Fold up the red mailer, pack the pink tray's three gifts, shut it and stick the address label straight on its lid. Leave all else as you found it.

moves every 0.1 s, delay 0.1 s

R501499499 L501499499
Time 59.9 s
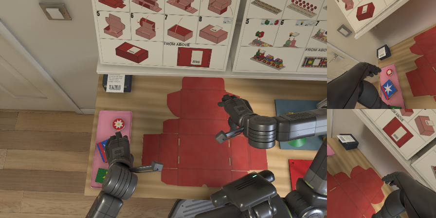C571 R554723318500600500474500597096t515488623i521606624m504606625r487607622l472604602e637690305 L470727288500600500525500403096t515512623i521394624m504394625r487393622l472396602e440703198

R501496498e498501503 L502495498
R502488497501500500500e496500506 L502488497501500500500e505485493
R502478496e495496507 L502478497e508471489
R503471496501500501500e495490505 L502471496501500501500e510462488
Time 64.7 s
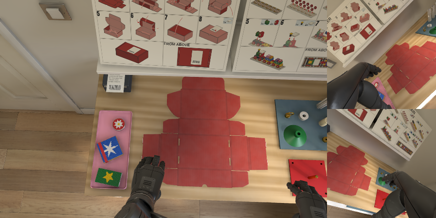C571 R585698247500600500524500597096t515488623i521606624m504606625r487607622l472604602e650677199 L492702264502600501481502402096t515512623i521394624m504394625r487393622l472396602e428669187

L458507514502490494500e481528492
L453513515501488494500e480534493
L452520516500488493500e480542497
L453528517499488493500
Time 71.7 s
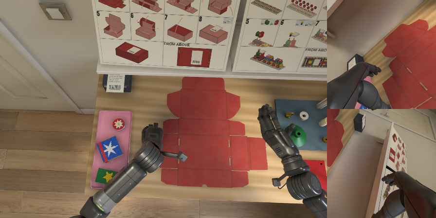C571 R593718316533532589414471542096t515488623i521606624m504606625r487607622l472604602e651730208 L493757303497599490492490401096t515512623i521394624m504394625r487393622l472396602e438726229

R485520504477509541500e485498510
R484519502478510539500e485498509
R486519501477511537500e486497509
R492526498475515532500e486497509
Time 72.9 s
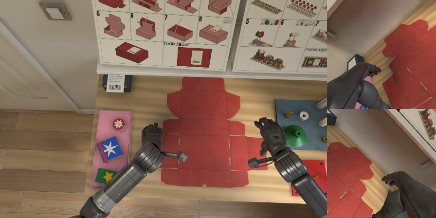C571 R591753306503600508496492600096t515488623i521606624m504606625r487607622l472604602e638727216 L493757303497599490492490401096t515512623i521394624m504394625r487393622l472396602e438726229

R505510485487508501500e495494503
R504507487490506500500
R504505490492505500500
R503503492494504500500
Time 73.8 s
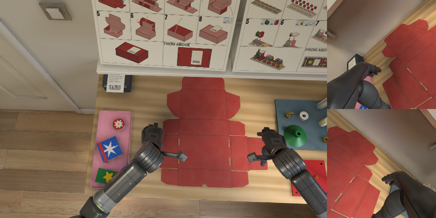C571 R593757299502600490508509599096t515488623i521606624m504606625r487607622l472604602e636725217 L493757303497599490492490401096t515512623i521394624m504394625r487393622l472396602e438726229

hold
R502514507499499500500t500505501i500495501m500495500r500495500l500497502 L500514505500499501500
R503529515499498500500 L499528512499498501500
R504541520498498500500t500504501i500495501m500495500r500495500l500497502 L499540517499498501500
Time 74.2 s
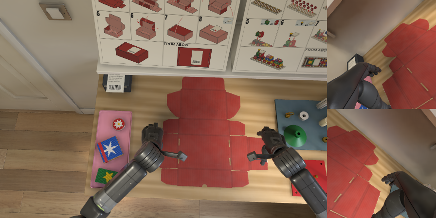C571 R593760301502599490507510599096t515491624i521602625m504604625r488604622l472603603e635725218 L493760304497599490493490401096t515512623i521394624m504394625r487393622l472396602e438726229

R504539521499498500500t500505500i500496500m500495500r500495500l500496502 L498539518499498501500
R504539521499498500500t500504501i500498500m500499500 L498539516499498501500
R504535519500498500500t500515502i500494501m500497500 L498535514499498501500
R503524511t500503500i500499500m500499500 L499523509
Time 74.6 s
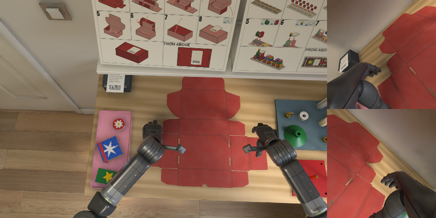C571 R594776309503599487504513599087t515496625i521598625m504599625r488598622l472598605e628730220 L492776311496599488496488401096t515512623i521394624m504394625r487393622l472396602e442732231

R502509504t500511501i500494501m500496500
Rt500494499i500502499m500499500l500501499 L501499499
Rm500499500l500499500 L502498498
Ri500503499
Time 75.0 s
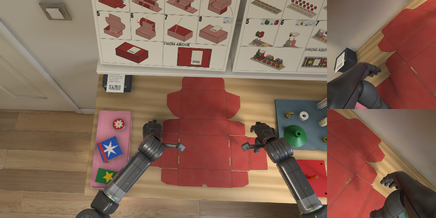C571 R595780312503599487503512599081t515500625i521596625m504597625r488598622l472598605e624732220 L492780313496599488496487401096t515512623i521394624m504394625r487393622l472396602e444734232

Rl500500501
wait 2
L501498499
R501498498
hold
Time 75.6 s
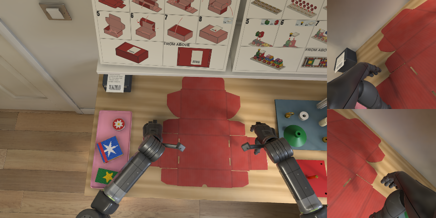C571 R595780311503599488504512599084t515497625i521597625m504597625r488598622l472598606e624732220 L492780313496599488496487401096t515512623i521394624m504394625r487393622l472396602e444734232

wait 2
R498513497 L502513497
R496526496 L504526496e501508498
R496529495 L504529495e501509498
R498518496 L503518496e501505499
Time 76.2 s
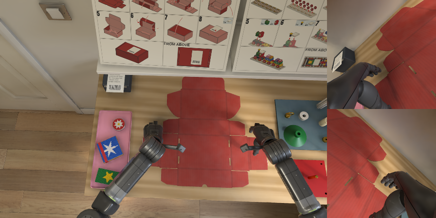C571 R594787311503599487504513599084t515497625i521597625m504597625r488598622l472598606e623736220 L493787312496599487496487401096t515512623i521394624m504394625r487393622l472396602e445737232

R500507494 L504507494
R502502491 L506504491
R504502487 L509503487
R505502484e518503494 L509503483
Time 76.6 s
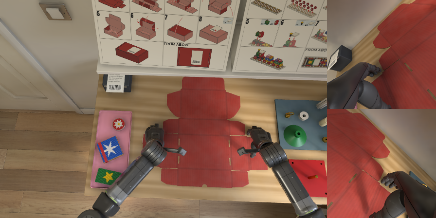C571 R593789309503599488503512599085t515497625i521597625m504598625r488598622l472598606e624738219 L494789311496599489497489401096t515512623i521394624m503391624r487393622l472396602e444737231

R505501480 L509502479m502504501
R505501478 L508502478m502505502
R505501478m500497501 L508502478m502506502
R505501478 L508502477m501507502
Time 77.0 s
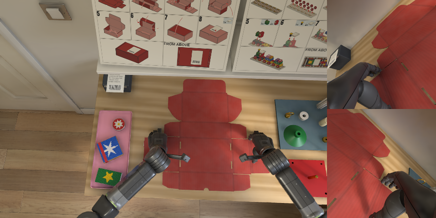C571 R595790302503599489503511599085t515497625i521597625m504599625r488598622l472598606e634740215 L497789304496599490497490401096t515512623i521394624m504390624r487393622l472396602e442737229

R505501478m500497501 L507502477m501508502
R506501478m500497501 L506502477
R506501478i501499501 L506503477i501501501m501507502
R506502478m499497501 L506503477
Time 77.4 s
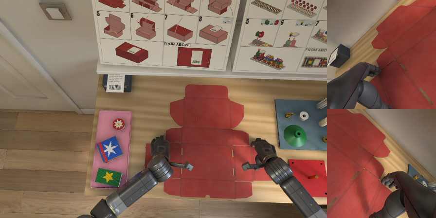C571 R596789296503599489503511599085t515497625i521597625m504598625r488598622l472598606e639741211 L499789298496599490497490401096t515512623i521393624m504393625r487393622l472396602e440737227

R508502478 L506503477i501502501
R509501481i500499500 L504502480m500507501
R509494489m500497500 L502495488
R505487494499500500500t500501500i499501500r500497500l500501500 L498486498
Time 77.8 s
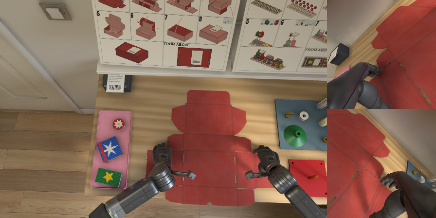C571 R599789288503599489503511599084t515497625i522597626m504597626r488598622l472598606e646743207 L501789290496599490497490401096t515512623i522395624m505394626r487393622l472396602e438738225

R490480486506499503500t500507500m500493500r500492500l501496502 L494468512
R474479470513499506500t500510500m500489500r500488500l501492503e518505483 L491453522i499499500m500497500
R464481458518498508500t500510500i500501500m500489500r500488500l501489503 L493445528500498498500m500495499
R463484455519498508500t500509500m500488500r500488500l500490502 L497445529500496496500m500495499
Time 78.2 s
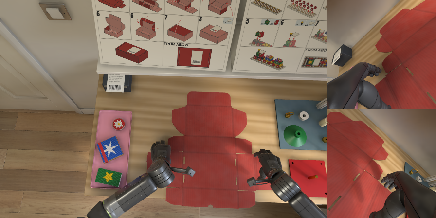C571 R593783281498600499502501600072t515505625i521598626m504587626r488588622l473592608e652744201 L499777295496599488497488401096t515512623i521395625m504398626r487393622l472396602e439733228

R464489458519497508500t500509500m500488500r500488500l500489501 L499454527499492492500e512486516
R465493460518498507500t500509500i500501500m500488500r500488500l500488500 L499463524498489489500e510488512
R467497461518498507500t500509500m500494500r500495500l500489500 L498473519498486486500
R467499461519498507500t500509500m500496500r500496500l500496500 L499479513498485485500
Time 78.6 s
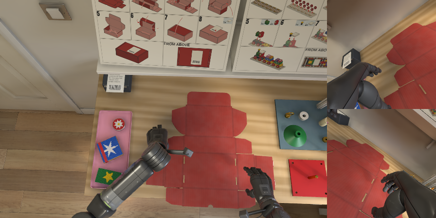C571 R579779266489596524500476597055t515516625i521600626m504573626r488573622l473577609e654753193 L499760305509599486506485401096t515512623i521396625m504394625r487393622l472396602e443728232

R469502461519497507500t500502499i500496500m500497499r500506500l500506500e494532478 L499486508498485485500
R470502462520497506500t501515496i500486501m500494498r500504500l500505500e492532478 L500488507498485486500
R473502464520498506500t500502500i500497500m500500499r500498500l500497500e490531476 L500491506499485486500
R474503466520498506500i500496499m500502500l500496500e488531473 L500492505499485485500
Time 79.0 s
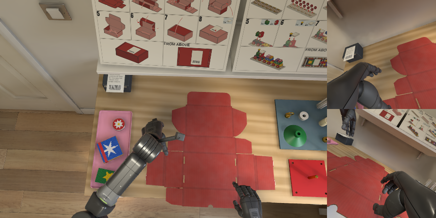C571 R568779254481587545500454589043t515523624i521594626m504569625r488576622l473579609e652763187 L499755309528595487520480404096t515512623i521396625m504394625r487393622l472396602e443728232

R475505467520498506500i500494499l500496500e488530471 L499493503498485485500
R478506470519497505500i500491499l500498500e489526472 L499494502498485485500
R486504480513498503500i500488500e493516481 L500495502498485485500
R495501491i500488500e497507492 L500496501498485485500
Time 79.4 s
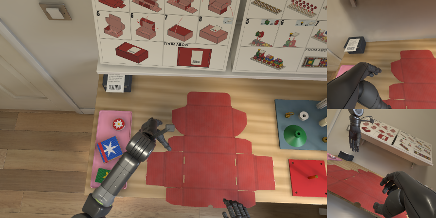C571 R557780242472569566502431573039t515524625i521584625m504570625r488571622l473574609e647776174 L499752311551586493536472411096t515512623i521396625m504394625r487393622l472396602e440730230

Ri500488500 L500497501498486485500
Rt501512497i500496499m500497499 L501498500498486485500
Rt502525492i500492498m501493498 L501498500498485485500
Rt500498500i500498500m500500501 L501498499498485485500
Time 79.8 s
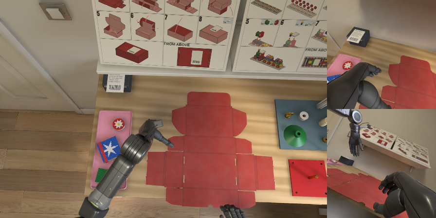C571 R556781241472568568502430571031t515525624i521573625m504570625r488571622l472573609e647776174 L500751312566575501544462419096t515512623i521396625m504394625r487393622l472396602e439731228

Rt499489502i500498501m500503501 L501498498498485485500
L501499498498485486500
L501499498498485486500
L502499498498486485500
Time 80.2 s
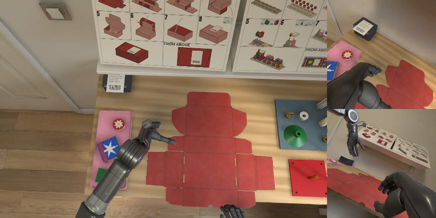C571 R556780241472568568502430571031t515525624i521570625m504570625r488571622l472573609e647776174 L501751312579559516552449432096t515512623i521396625m504394625r487393622l472396602e435734223

L502500498498486485500
L502500498498486486500e492501490
L502499498499491491500
L501499498500496496500
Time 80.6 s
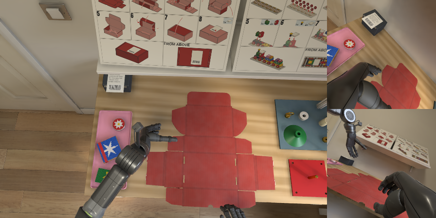C571 R556781241472568568502430571032t515524624i521570625m504570625r488571622l472573609e647776174 L501750313584546528553438442096t515512623i521396625m504394625r487393622l472396602e433735221

hold
hold
R500499499
R500510502
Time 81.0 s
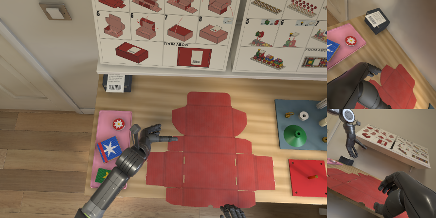C571 R556780241472568568502430571032t515524624i521570625m504570625r488571622l472573609e647776174 L501750313585543531553436444096t515512623i521396625m504394625r487393622l472396602e432735220

R499530508
R499538515e495504497
R500526522e495500506
R501508524t500505500i500495500m500495500r500495500l500496500e496496512
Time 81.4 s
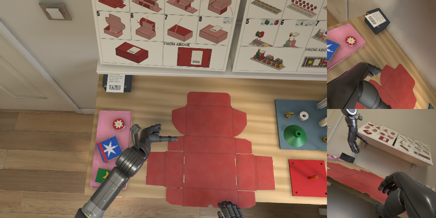C571 R556791245472568568502430571032t515524624i521570625m504570625r488571622l472573609e646777173 L501750312585543531553436444096t515512623i521396625m504394625r487393622l472396602e432735220

R501501519e497497510
R501500510i500495500r500495500l500496500e498498505
R501499502t500498500i500495500m500495500r500495500l500495500e499500502
R501499497i500495500m500495500r500495500l500495500
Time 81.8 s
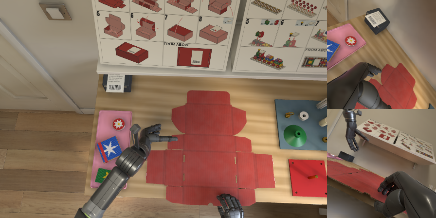C571 R556792252472568568502430571023t515528624i521565625m504566625r488566622l472569610e645776176 L501750313585543531553436444096t515512623i521396625m504394625r487393622l472396602e432734220

R500499496i500495500m500495500r500495500l500494500
Ri500495500m500495500r500495500l500494500
R500498499i500495500m500495500r500495500l500494500
R501496501i500494500m500495500r500495500l500494500
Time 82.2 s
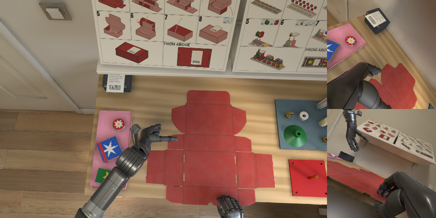C571 R556792251472568568502430571019t515525624i521559626m504559625r488560622l472562610e645776176 L501750313585543531552436444096t515512623i521396625m504394625r487393622l472396602e432735220

R501495502i500494500m500499500r500500499l500494500
R501494503i500494500m500501500l500494500 L498502504498498497500
R501492503t501512498i500495498m500498499r500498499 L494507512495495490500
R500481504t502524493i499491494m500494497r500498499 L490513518492493485500
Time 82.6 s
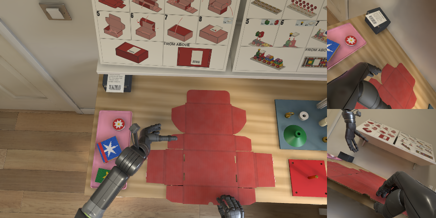C571 R556790252472568568502430571013t515526624i521551626m504557625r488558621l472554610e645776177 L500752315586539532551432447096t515512623i521396625m504394625r487393622l472396602e433735220

R499462504498500501500t503532488i499488492m501491496r500497499e501489517 L489517521491493483500
R499445504497500501500t503526490i499490494m501491496r500497499e500483526 L490521521491494482500
R499440503496500500500i499487494m501488495r500498500l501498500e498480530 L492522520491494482500
R499440505496500500500t503520492i500485494e495478533 L494525519491495481500
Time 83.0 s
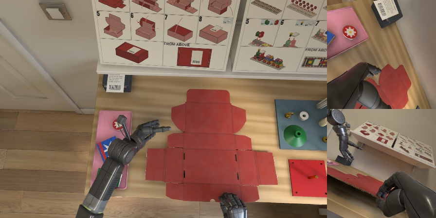C571 R556773254471569566503432573001t515536622i521550623m505554625r487555620l472553610e645771185 L497759323591522535536416460096t515512623i521396625m504394625r487393622l472396602e437741222

R498441508497500500500t503521492i498485494r501498499l500497500e492475535 L496526518491496481500
R498441513497500500500t502523491i496486494m500490496r500498500l500497499e490472536 L497530517491497481500
R498442518497500500500t503524491i499484494r500499500e489469536 L498532516492499481500
R499454516497500500500e491473529 L499527512494499485500
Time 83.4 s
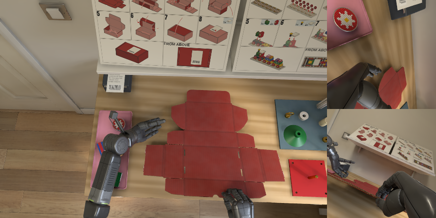C571 R555751259471572563503435576000t515535623i521548625m504551624r488553620l472549609e642760198 L495770330593503537514405472096t515512623i521396625m504394625r487393622l472396602e445748226

R500474508t504526490i498483492r500499500 L500514506497500492500
hold
L500497498500500500500
hold
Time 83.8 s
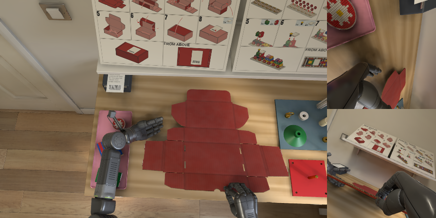C571 R555744261471573562503436577000t515535623i520547625m504550624r488552620l472549609e641756203 L495773332593497537507404475096t515512623i521396625m504394625r487393622l472396602e449750228

hold
hold
R501500500
L501498499
R501500500
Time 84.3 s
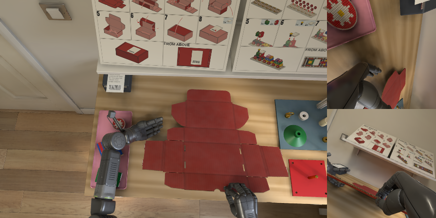C571 R555745261471573562503436577000t515535624i520547625m504550624r488552620l472549609e641756202 L495773332593497537507403475096t515512623i521396625m504394625r487393622l472396602e448750228

hold
R501499499
hold
L503499501
L516501508
L532503516
